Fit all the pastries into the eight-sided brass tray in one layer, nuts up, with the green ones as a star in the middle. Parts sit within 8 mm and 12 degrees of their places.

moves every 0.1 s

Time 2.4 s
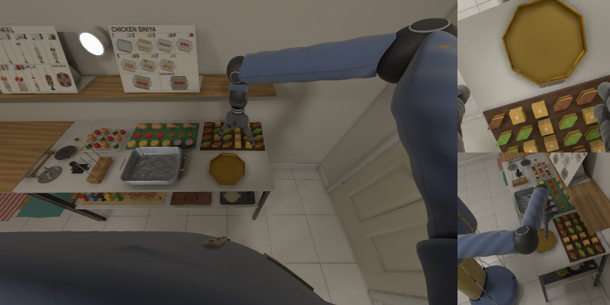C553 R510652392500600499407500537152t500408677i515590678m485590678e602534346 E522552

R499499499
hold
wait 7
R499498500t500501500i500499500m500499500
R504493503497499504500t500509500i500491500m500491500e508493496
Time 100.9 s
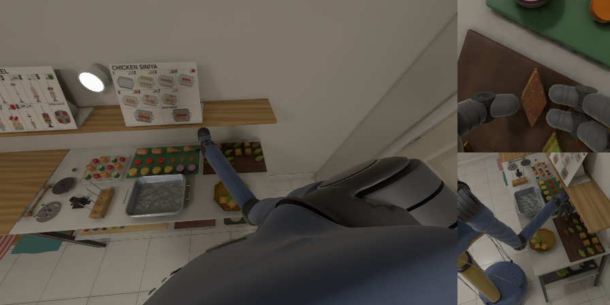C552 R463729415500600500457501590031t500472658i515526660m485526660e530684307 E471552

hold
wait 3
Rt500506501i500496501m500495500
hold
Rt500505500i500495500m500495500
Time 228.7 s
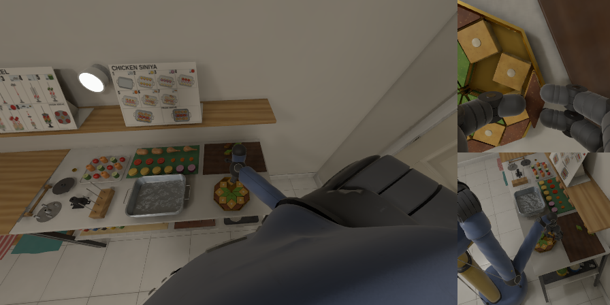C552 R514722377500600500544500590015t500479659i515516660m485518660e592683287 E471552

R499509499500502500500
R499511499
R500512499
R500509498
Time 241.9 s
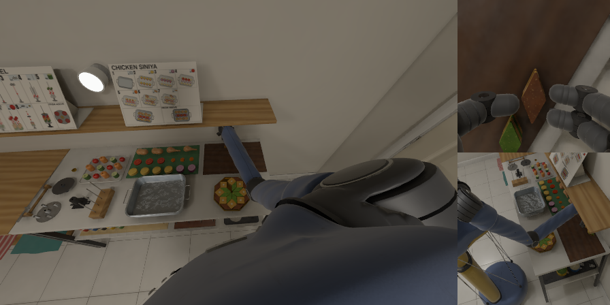C552 R499726452500600500456500590031t500473658i515526660m485526661e536674330 E471552

R500502499500501500500
R501506499
R501505499
hold
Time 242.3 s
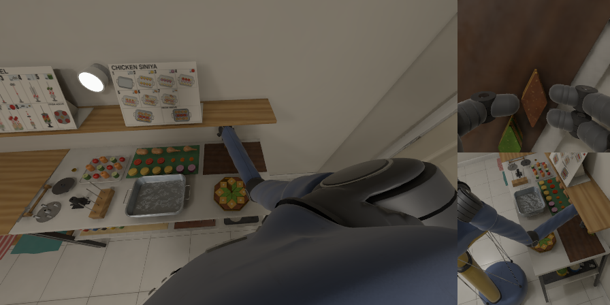C552 R499729452500600500457500590031t500473658i515526660m485526661e535674330 E471552

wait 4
R500498499
hold
hold
Rt500507500i500495499m500494499
hold
Ri500495500
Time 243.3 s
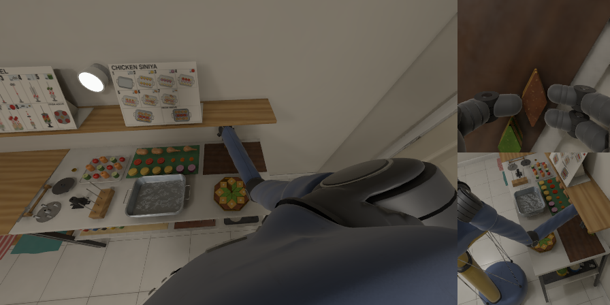C552 R499728452500600500457500590023t500477658i515523660m485522660e535674330 E471552

Rt500503500i500495500m500495500
Rt500497500i500495500m500499500
Rt500498500i500499500
Rt500500499i500500499m500499499
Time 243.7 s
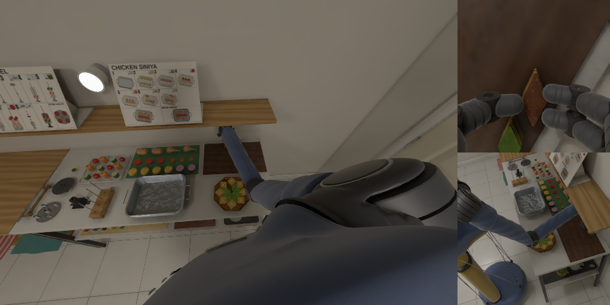C552 R499728452500600500457500590020t500477659i515519660m485520660e535674330 E471552

Rt500504499i500498499m500497499
Rt500505498i500497499m500496499
Rt500501500i500501500m500499500
Rt500502499i500499499
Rt500504498i500498499m500497498
R500496499i500497499
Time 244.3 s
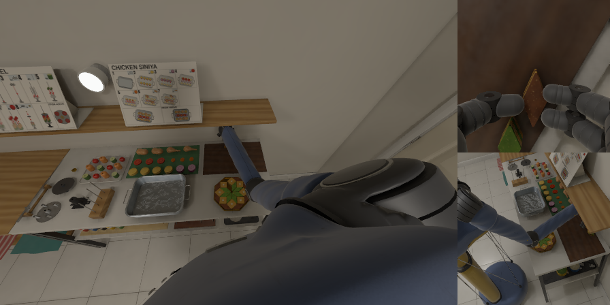C552 R499728452500600500457500590019t500478658i515519659m485520660e535674330 E471552

R500493499
R500492494t500504498i500497499m500496498
R499495485
R498498476t500504498i500497499
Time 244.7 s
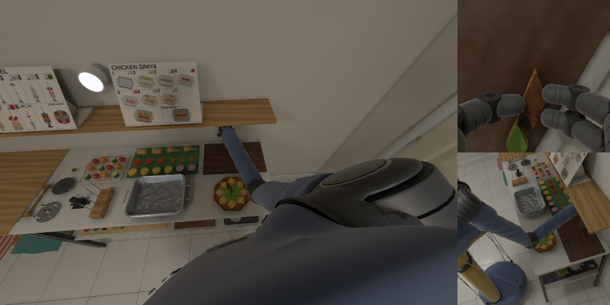C552 R499727449500600500457500590018t500479658i515518659m485519660e537675328 E471552

R498498470500501500500
R498498468t500505498i500497499e513509483
R498499467
R498499467m500496499
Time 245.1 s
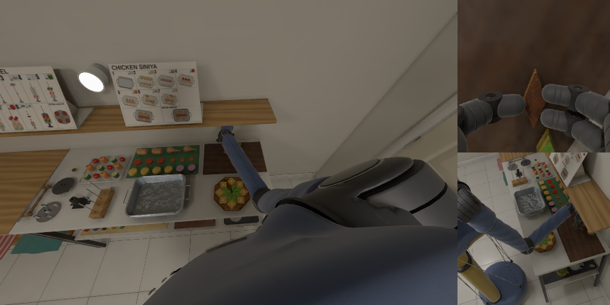C552 R498727435500600501458499591017t500479658i515518660m485519659e543680319 E471552

R498499467i500496499
R498499468499501500500
R498499467
R498499467
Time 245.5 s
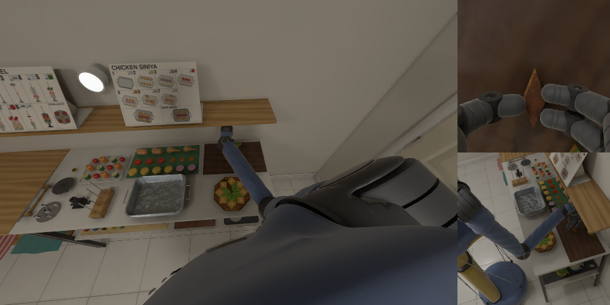C552 R497726422500600501459499591016t500480658i515518660m485519660e550684310 E471552

R498499467
R498498467499501500500
R498496467
R498489468
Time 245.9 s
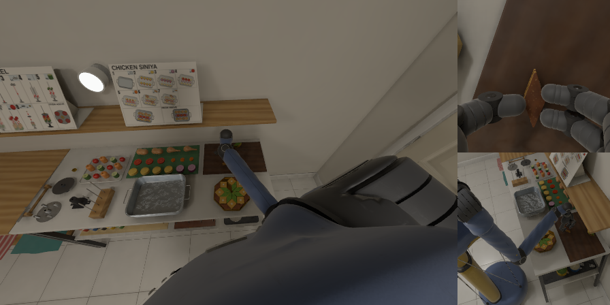C552 R497726408500600500460500591016t500480658i515517660m485518660e557686302 E471552

R498480467e522500492
R498479467500501500500
R499488468
R498496468
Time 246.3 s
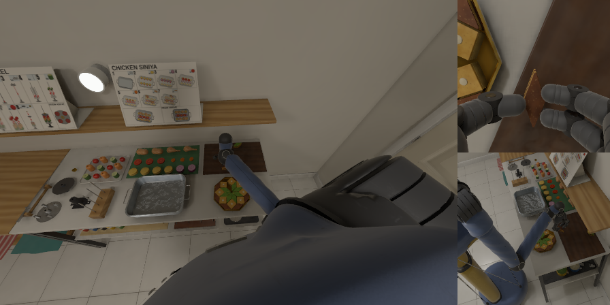C552 R496720395500600501460499592016t500480658i515517660m485518660e567687297 E471552

R498499467
R498499467499501500500
R498499467
R498499471
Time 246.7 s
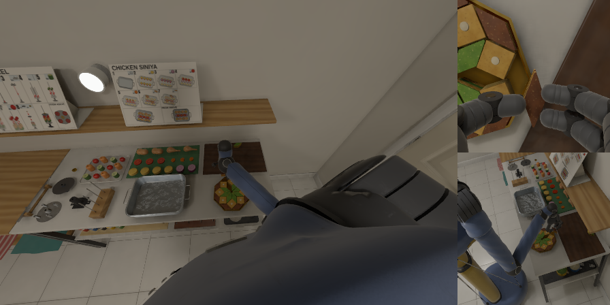C552 R495720383500600501461499592016t500480658i515517660m485518660e573687290 E471552

R499499477
R499499485e506500496
Ri500496498m500496499
hold
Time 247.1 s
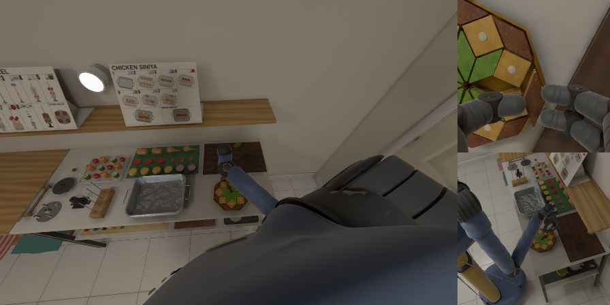C552 R495720377500600501461500592016t500480658i515517660m485518660e577687288 E471552

hold
hold
R500502498500503500500
R500506498500504500500
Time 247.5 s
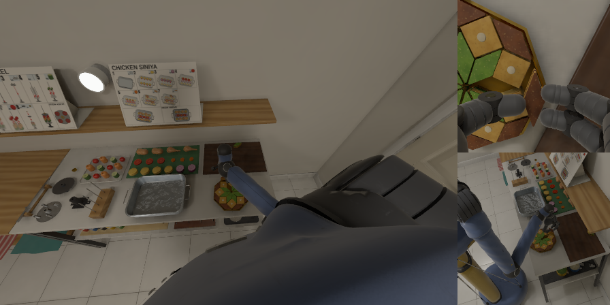C552 R495720376500600500463500593016t500479658i515517660m485518660e577687287 E471552

R500509498500503500500
R500510499
R500512499
R500512499
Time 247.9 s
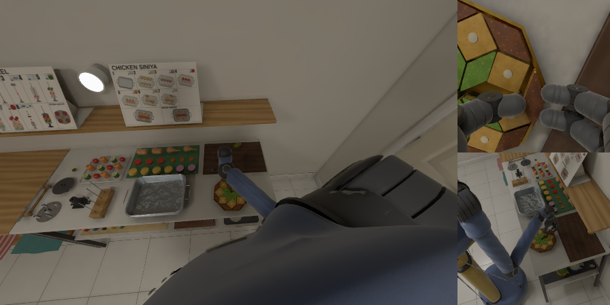C552 R495725376500600500465500594016t500479658i515517660m485518660e575688285 E471552

R500508499
R500504499
R500502499
Rt500503500i500498500m500497499
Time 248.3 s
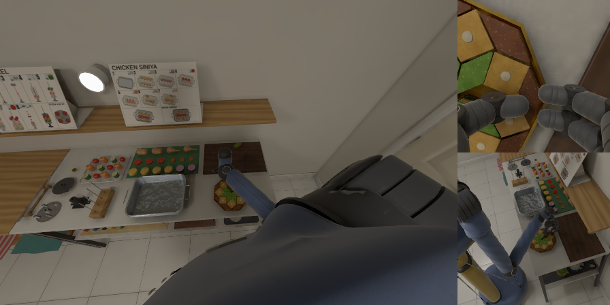C552 R495728376500600500465500594008t500483656i515514658m485515659e574688283 E471552

Rt500503500
Rt500502502i500497502m500496501
Rt500503502
Rt500503501i500497501m500497501
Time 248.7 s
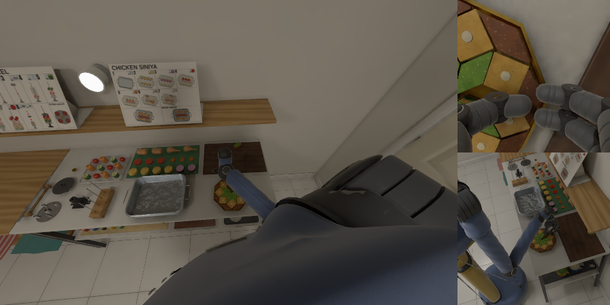C552 R495728377500600500465500594002t500486658i515511660m485511660e574688283 E471552

Rt500504500i500495500m500495500
R500497499t500493500i500507500m500507500
R500493499t500484500i500516500m500516500
R501490503
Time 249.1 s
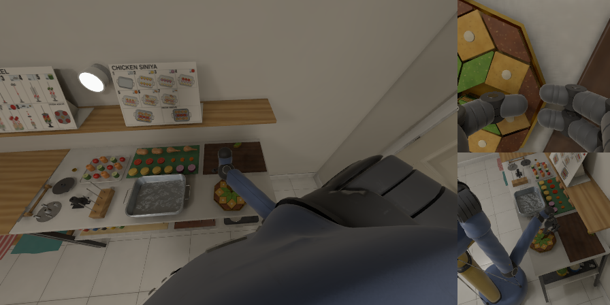C552 R495727377500600500465500594018t500478658i515519660m485519660e574688283 E471552

R504488516500499500500t500491500
R508488530
R510492539500499500500
R511496542500499500500
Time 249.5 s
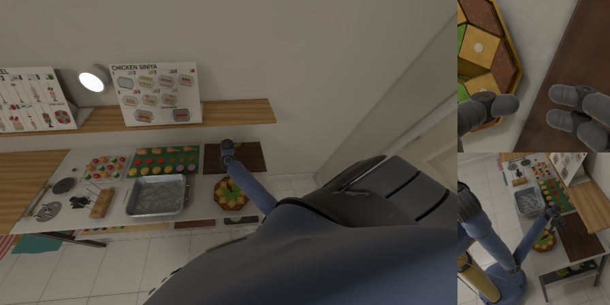C552 R499724390500600500464500593031t500473658i515526660m485526660e570688290 E471552

R512499543501498500500
R513500543e483496524
R512504542501499499500
R512506543501499499500
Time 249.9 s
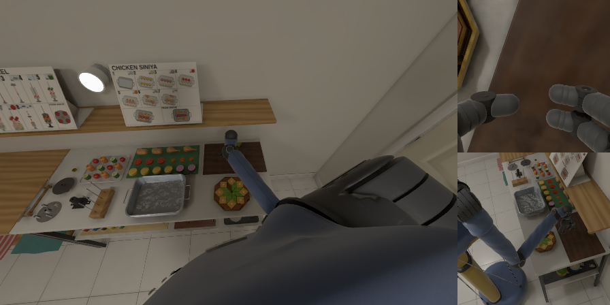C552 R504725409500600499462501592031t500473658i515526660m485526660e562687299 E471552

R512504542501498500500
R512499543
R512497543501499499500
R512498543501499499500
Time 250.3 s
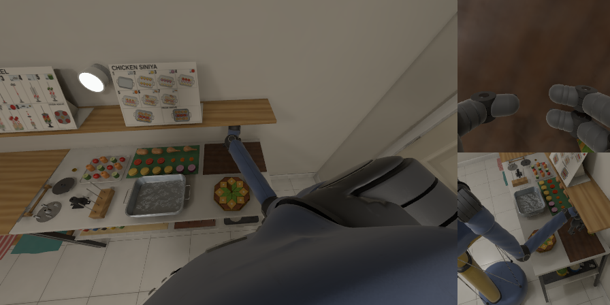C552 R510726427500600499460501592031t500473658i515526660m485526660e554684310 E471552

R513498543502498500500
R513498543
R512497542501499499500
R511497539501499499500
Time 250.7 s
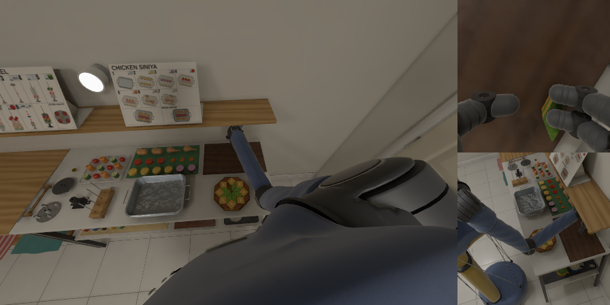C552 R515726446500600499458501591031t500473658i515526660m485526660e546679322 E471552

R509497530
R505498518502498500500
R502497507
hold
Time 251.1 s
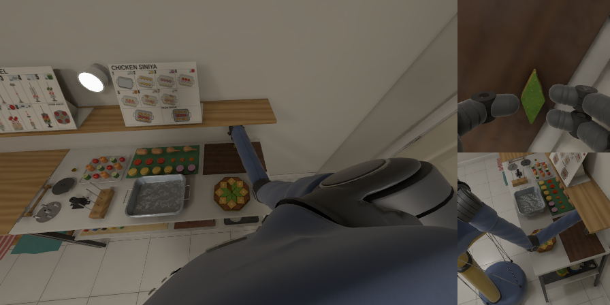C552 R517726453500600500456500590031t500473658i515526660m485526660e543675329 E471552

hold
hold
R500504499500501500500
R501508499
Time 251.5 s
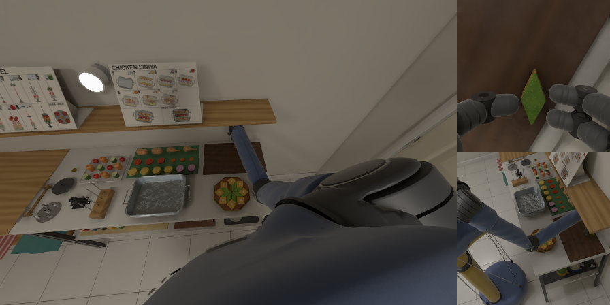C552 R517728453500600500457500590031t500473658i515526660m485526660e543676329 E471552

R501505499
hold
hold
Rt500506500i500496500m500496500
Rt500507500i500495500m500495500
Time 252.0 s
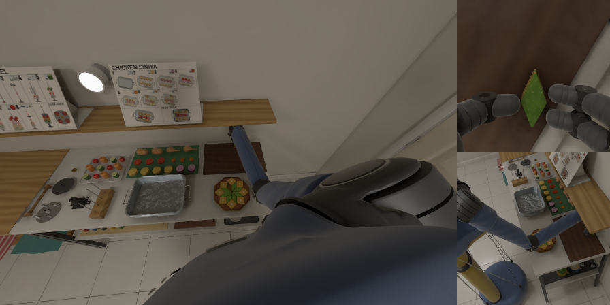C552 R518729453500600500457500590029t500474658i515525660m485525660e543676328 E471552

Ri500495500m500495500
Rt500503500i500495500m500495500
Rt500497500i500495500m500499500
Rt500498500i500499500
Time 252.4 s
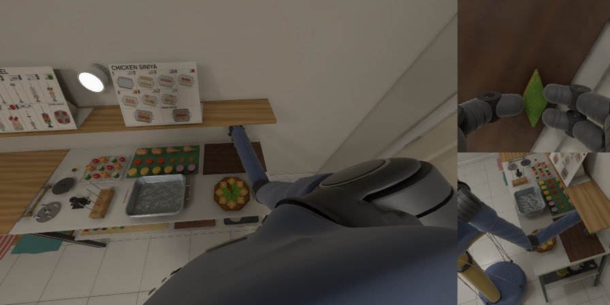C552 R518729453500600500457500590020t500477659i515519660m485521660e543676328 E471552

Rt500500499m500499499
Rt500504499i500498499m500496499
Rt500505498
Rt500501500i500495500m500499500
Rt500502499i500499499m500499499
Rt500503499i500498499m500498499
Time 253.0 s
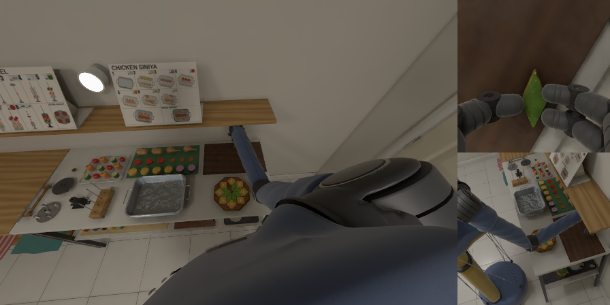C552 R518729453500600500457500590019t500478659i515518661m485520660e543676328 E471552

Rt500504498
Ri500497499m500497499
hold
hold
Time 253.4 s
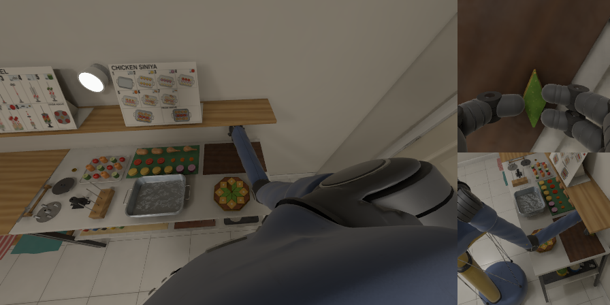C552 R518729453500600500457500590018t500478658i515518660m485519660e543676328 E471552

hold
R500495499
R500492498
R498493492500495500500
R497496484500491500500
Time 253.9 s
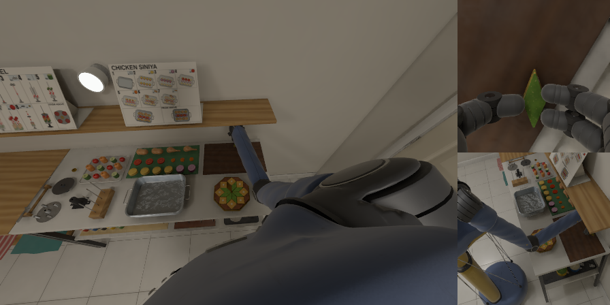C552 R518727452500600500455500589017t500479658i515517660m485519660e544676327 E471552

R496498478500489500500
R495498476500489500500
R495499474500488500500
R495499474500488500500
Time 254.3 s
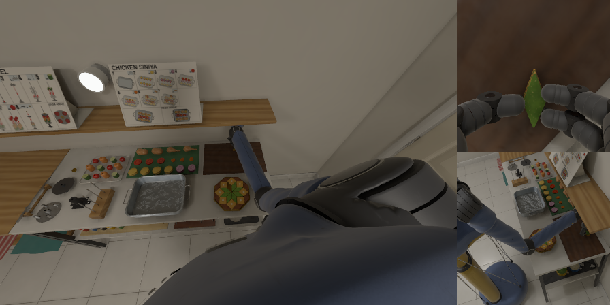C552 R516727442500600500440500580017t500479658i515517660m485519660e546680319 E471552

R495499474500489500500
R495499475500489500500t500503499
R495498475500489500500e505506484
R495499474499489500500
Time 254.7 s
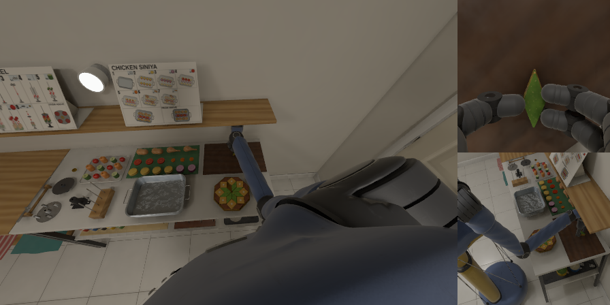C552 R514727432500600501428499569017t500479658i515517660m485519660e549684310 E471552

R495499474499489500500t500504498i500497498m500497499
R495499473499488500500
R495498474500488500500t500504499
R495499474500489500500i500497499
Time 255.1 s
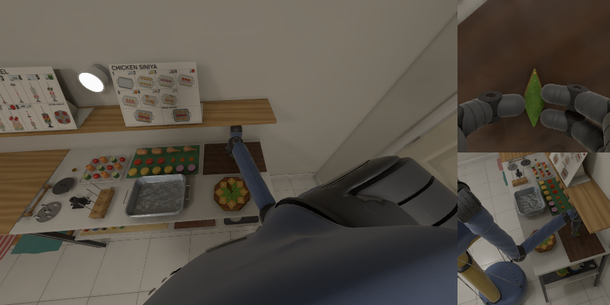C552 R512727421500600500417500556016t500479658i515517660m485519660e551687301 E471552

R495499475500489500500
R495498475500489500500
R495496474499489500500
R494493474499489500500
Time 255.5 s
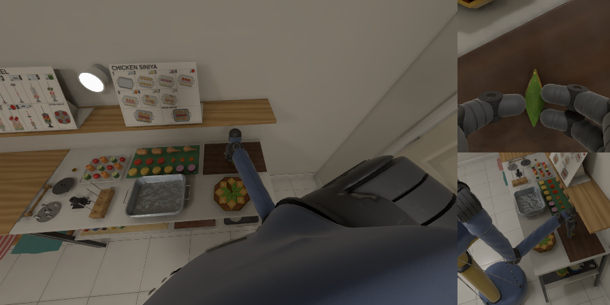C552 R510726411500600501409500541016t500479659i515517660m485519660e552689292 E471552

R494486474500489500500
R495481474500488500500
R496484474499488500500
R496491474499489500500t500504497
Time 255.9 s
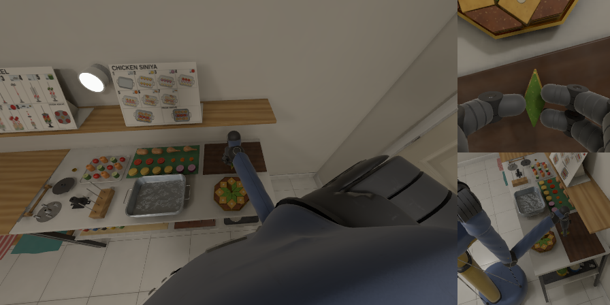C552 R508721402500600501404500527016t500479659i515517660m485519660e555690285 E471552

R495495475500489500500t500505497i500496498m500497499e503502484
R495498474500489500500t500504497e504502482
R495499474499489500500t500503498i500497498e502502482
R495499474499489500500
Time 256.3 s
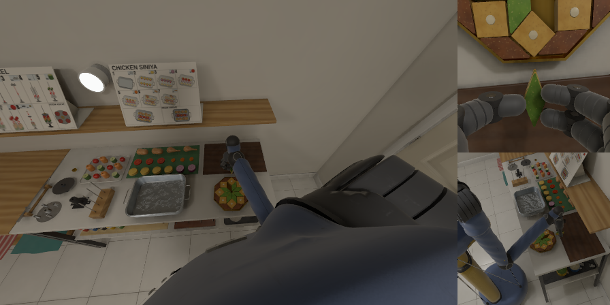C552 R506720390500600500400500509016t500480658i515517660m485519660e557691277 E471552

R494498474500489500500m500498499
R494499474500489500500i500497499
R495499474500488500500
R495499474499488500500
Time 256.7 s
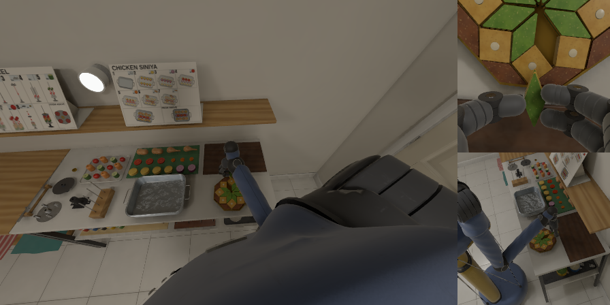C552 R504720381500600501400500494016t500480658i515517660m485519660e559691268 E471552

R495499474499489500500
R495499474500489500500
R495499474500489500500
R495499475500489500500
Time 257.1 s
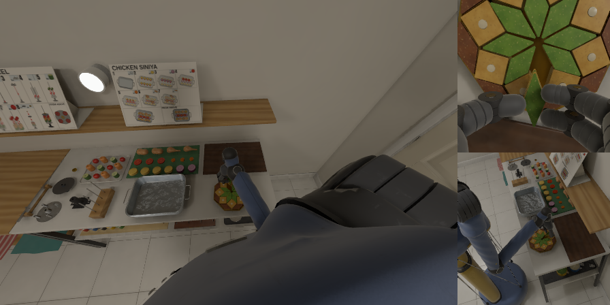C552 R502720369500600501403501475016t500480658i515517660m485519660e561691259 E471552

R496499480500489501500
R497499485499489500500
R498499491499493500500
hold
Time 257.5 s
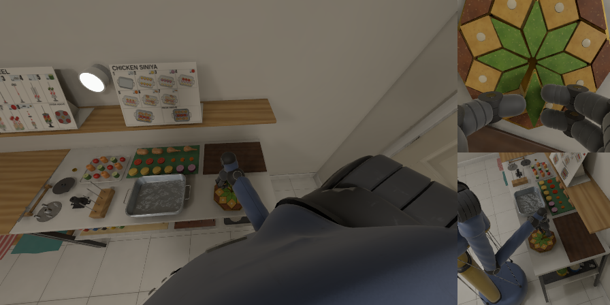C552 R500720363500600500408500461016t500480658i515517660m485519660e561691254 E471552

hold
hold
R501502499500504500500
R503506500500506500500
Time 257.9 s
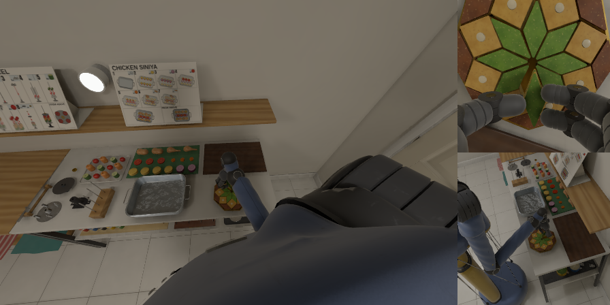C552 R501720363500600500407500463016t500480658i515517660m485519660e561691254 E471552

R503509499500505500500
R501510499
R499512499501500500500
R499512499
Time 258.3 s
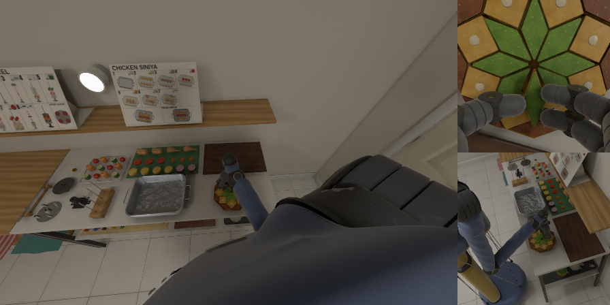C552 R501724363500600500405500467016t500480658i515517660m485519660e561691252 E471552

R499509498
R500505499
hold
hold
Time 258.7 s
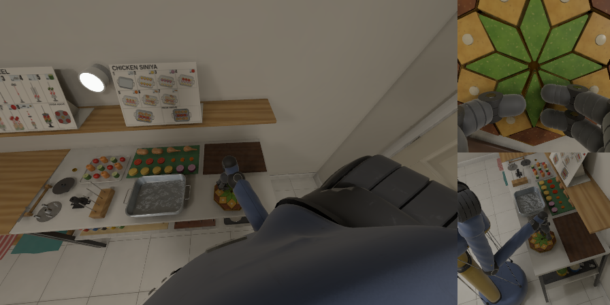C552 R501728363500600500406500467016t500480658i515517660m485519660e561691251 E471552

hold
Rt500502499i500499499m500499500
R499498498t500499500i500499500m500499500
R499497499t500498500i500502500m500502500
R500496499t500497500i500503500m500503500
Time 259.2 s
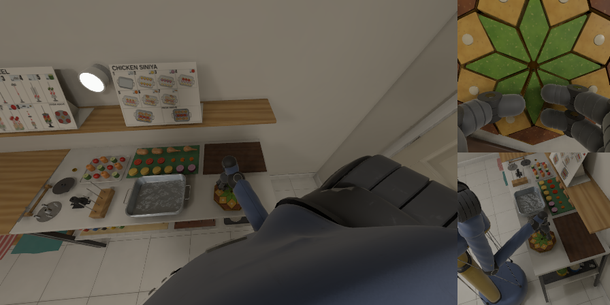C552 R501728363500600500406500467018t500478658i515518660m485519660e561691251 E471552

R500493499t500494500i500507500m500506500
R501490499500501500500t500494500i500508500m500506500
R509488501501505500500t500496500i500506500e507500504
R518488504502510500500e512499502
